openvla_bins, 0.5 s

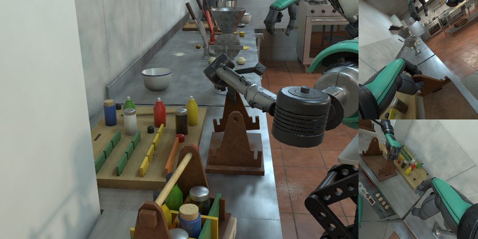R 353 -307 1404, -4 94 35, -97 5 -24, 40, tips 15 19 124, 24 74 125, 6 75 125, -10 40 67, -21 39 60. L 164 -64 1220, 19 71 68, -12 70 -70, 3, tips 15 -36 124, 24 -54 125, 6 -54 125, -10 -43 56, -22 -42 51. Base. Camera 549, -3 -93 -36

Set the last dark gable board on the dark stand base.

128 128 128 128 128 128 107 128 128 128 128 128 128 128 128 128 128 128 128 128 128 128 129 134 132 135 127 131 0 128 128 128 128 128 128 128 128 128 128 128 128 128 128 128 128 128 128
